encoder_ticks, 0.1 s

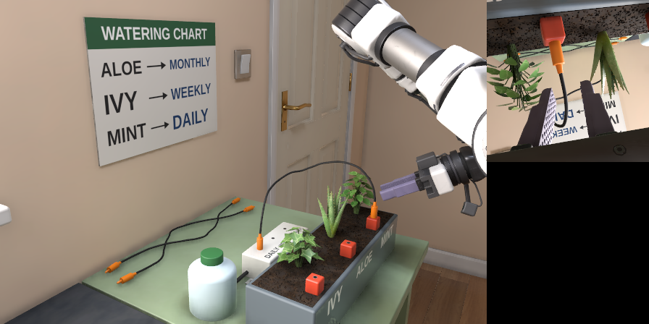R joints 31 115 122 134 100 112 7, 463 -286 180, 87 21 -45, -23 97 0, 28. Torso joints 677. Base. Camera 275 575 492, 51 -81 -29, -85 -53 0
2398,3361,3438,3572,3188,3327,2127,28,677,0,0,2048

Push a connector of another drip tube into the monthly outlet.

2285,3420,3337,3546,3081,3296,2170,28,676,0,0,2048
